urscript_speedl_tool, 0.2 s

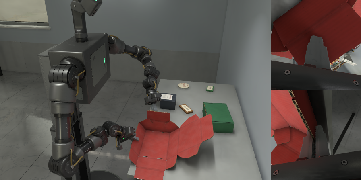R -10 890 1090, 63 67 38, -77 62 17, 3. L 111 811 1235, 14 72 -67, 58 -61 -54, 0. Base. Camera 935, -1 46 89, 100 2 0

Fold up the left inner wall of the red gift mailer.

speedl(in_tool([0.000, 0.000, 0.000, 0.00, 0.00, 0.00]), a=5) # right
rq_move(255) # right
speedl(in_tool([-0.092, 0.054, 0.151, 0.30, 0.04, -0.06]), a=5) # left
rq_move(254) # left
set_base([0.000, 0.000, 0.00])
